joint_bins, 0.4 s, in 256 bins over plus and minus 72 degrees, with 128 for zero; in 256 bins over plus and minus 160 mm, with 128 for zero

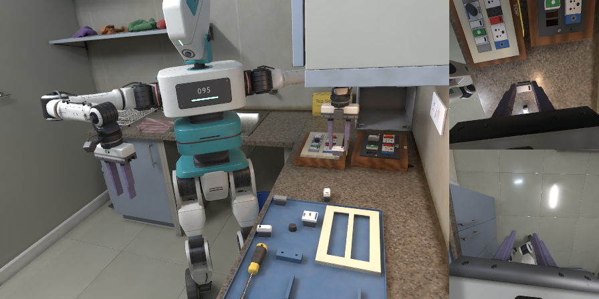R joints 106 63 -101 111 98 -91 -95, 420 -301 175, 0 0 -100, -61 -79 0, 46. L joints 104 112 -98 125 89 -96 -19, 254 483 138, 1 -1 -100, 54 84 0, 44. Torso joints 382. Base. Camera 1340 -59 666, -92 8 -39, 14 98 -11

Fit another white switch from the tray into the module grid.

128 128 128 128 128 128 128 91 125 152 137 110 124 124 85 67 128 128 128 128
